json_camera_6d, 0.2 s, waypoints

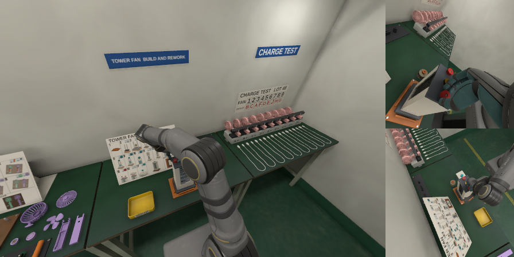R -89 157 657, 0 80 60, 100 -6 7, 19, tips 12 22 105, 20 53 105, 5 54 105. Base. Camera 776, 0 -80 -60
{"arm": {"position": [-0.089, 0.157, 0.657], "rotation": [-0.093, -0.596, 0.797, 0.996, -0.056, 0.075], "gripper": 0.019, "thumb": [0.012, 0.022, 0.105], "index": [0.020, 0.053, 0.105], "middle": [0.005, 0.054, 0.105]}, "base": [0.000, 0.000, 0.000]}

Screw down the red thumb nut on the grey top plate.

{"arm": {"position": [-0.089, 0.156, 0.656], "rotation": [-0.609, -0.478, 0.634, 0.793, -0.361, 0.490], "gripper": 0.028, "thumb": [0.012, 0.017, 0.105], "index": [0.020, 0.059, 0.105], "middle": [0.005, 0.059, 0.105]}, "base": [0.000, 0.000, 0.000]}
